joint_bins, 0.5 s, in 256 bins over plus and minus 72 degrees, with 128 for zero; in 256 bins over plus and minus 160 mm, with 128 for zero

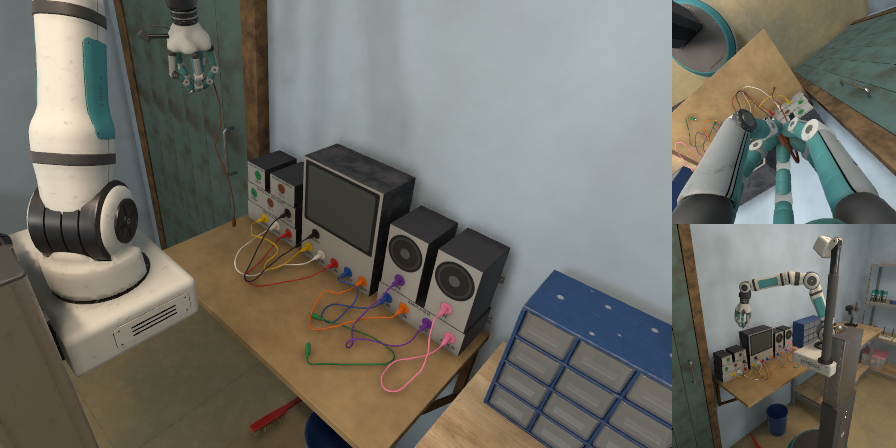R joints -42 13 88 0 69 42, 482 378 521, 12 10 -99, 99 -1 12, 15, tips 0 -16 143, 9 -4 146, 8 12 145, -11 13 145, -13 -5 146. Torso joints 894. Base. Camera -96 -623 853, 63 55 -55, 69 -72 7

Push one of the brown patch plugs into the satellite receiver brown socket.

128 128 128 128 128 128 1 128 128 128 128 128 128 128 128 128 128 128 128 128 128 128 128 128 128 128
